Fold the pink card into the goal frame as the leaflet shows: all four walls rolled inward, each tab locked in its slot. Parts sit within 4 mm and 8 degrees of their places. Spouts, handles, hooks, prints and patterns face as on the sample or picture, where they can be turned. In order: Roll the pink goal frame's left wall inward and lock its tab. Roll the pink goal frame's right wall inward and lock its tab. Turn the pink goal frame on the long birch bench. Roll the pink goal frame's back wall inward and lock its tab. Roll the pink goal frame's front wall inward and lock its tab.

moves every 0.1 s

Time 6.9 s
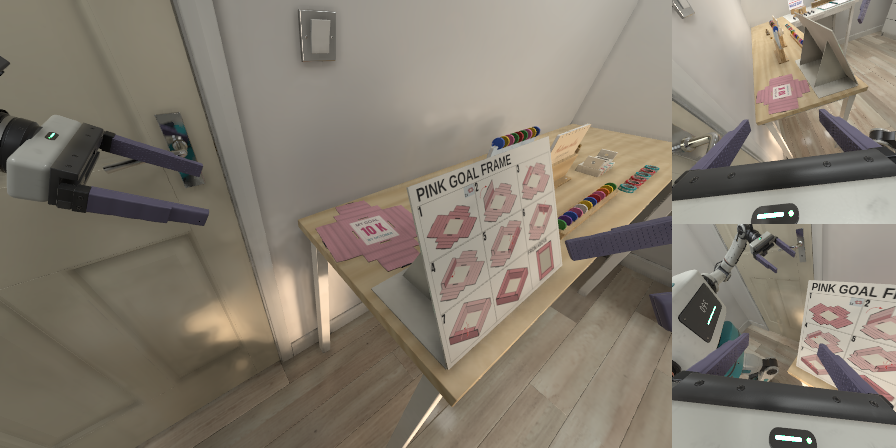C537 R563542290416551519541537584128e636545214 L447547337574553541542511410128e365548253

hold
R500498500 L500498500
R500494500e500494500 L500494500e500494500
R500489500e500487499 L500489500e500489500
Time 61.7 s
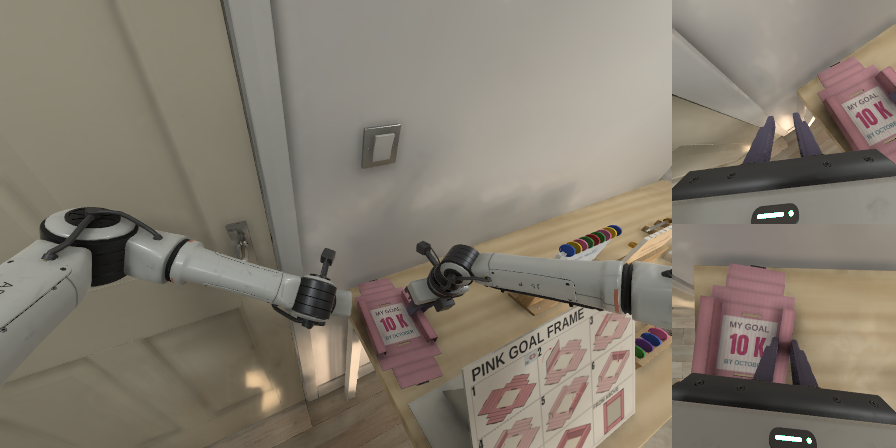C537 R555648349493596526597500525022e601547279 L492636346500584554600504493034e422551310

hold
R500499499
hold
hold
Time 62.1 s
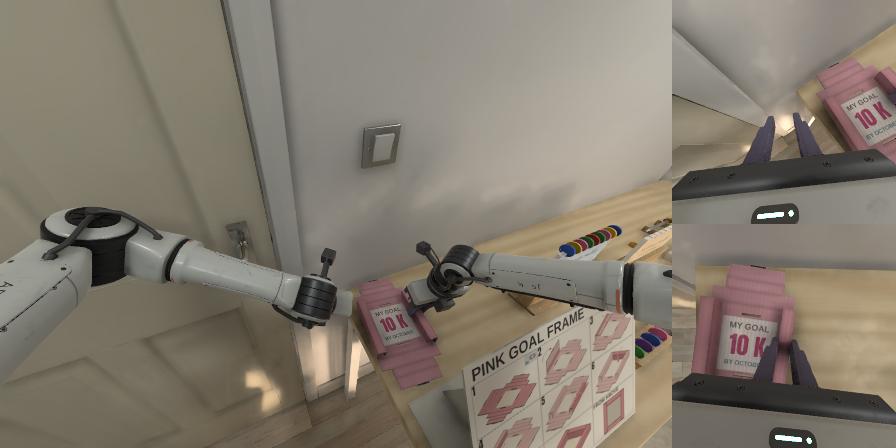C537 R555648349493596526597500525022e601547279 L492636346500584554600504493034e422551310

R500500501500497500500
R499500503500494500500
R497500504500491501500
R495500505500488501500
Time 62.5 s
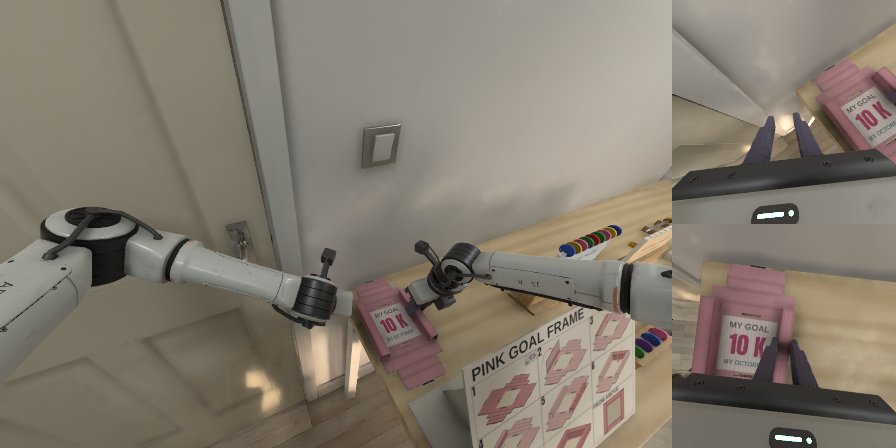C537 R554648350490596525593500536022e601548279 L492636346500584554600504493034e422551310

R495500507500486500500
R493499508500483500500
R493500507500482500500
R492500507501481500500
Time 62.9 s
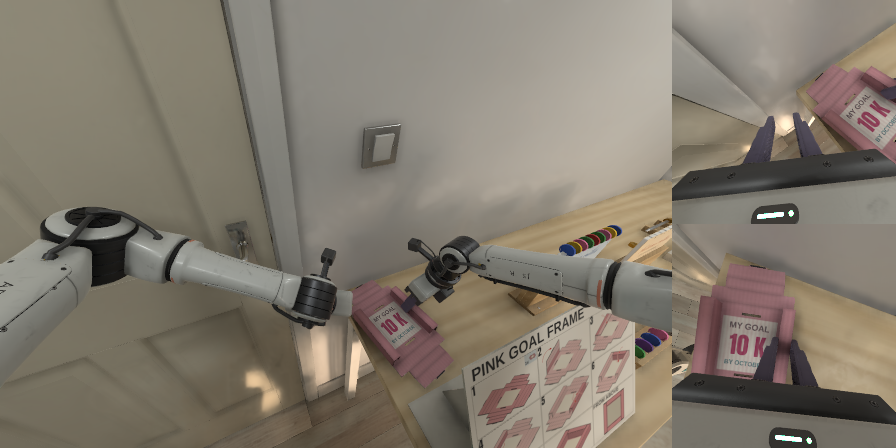C537 R552648353485596522583500556022e598551280 L492636346500584554600504493034e422551310

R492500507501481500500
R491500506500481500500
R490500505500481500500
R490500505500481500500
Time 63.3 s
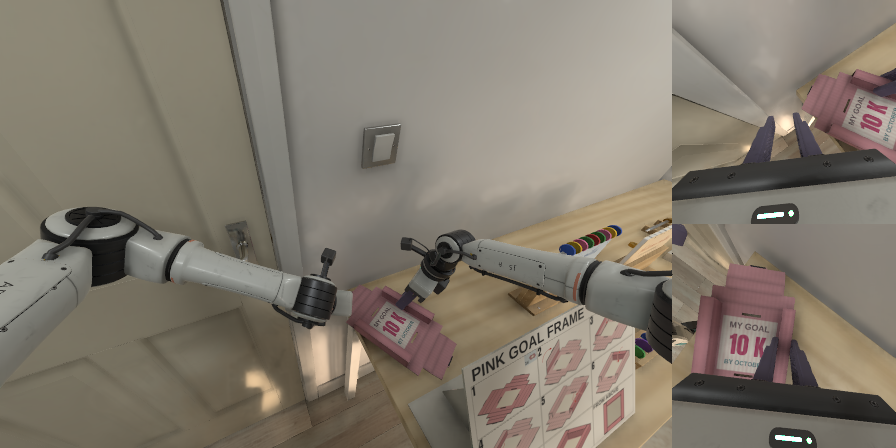C537 R547648356478596516560500580022e594554282 L492636346500584554600504493034e422551310

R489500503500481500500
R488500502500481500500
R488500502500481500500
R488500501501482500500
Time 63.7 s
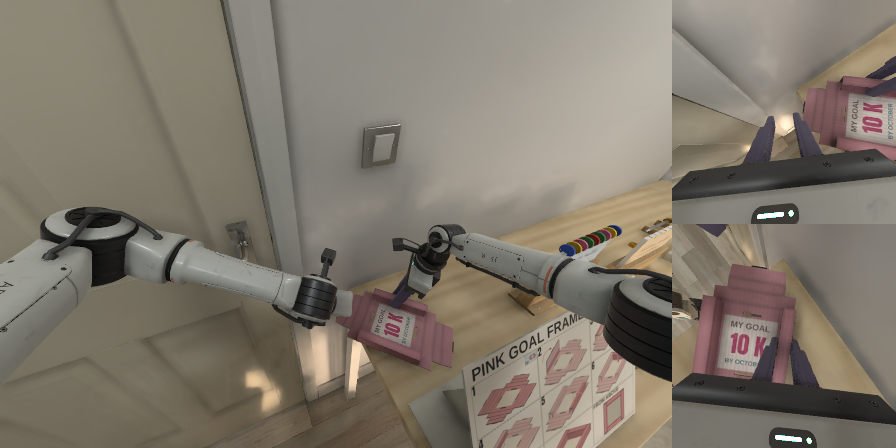C537 R542648357474596509535501594024e586557285 L492636346500584554600504493034e422551310

R488500500501483500490
R489500500500484500490
R492500500500487499494
R494500499500490500500
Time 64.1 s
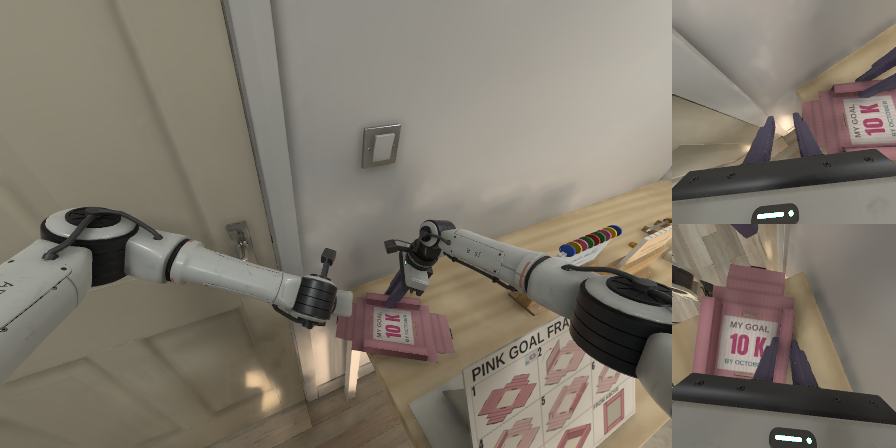C537 R538648357473596503513500599022e579559287 L492636346500584554600504493034e422551310

R496500499500493500500
R496501499500495500518
R498500500
hold
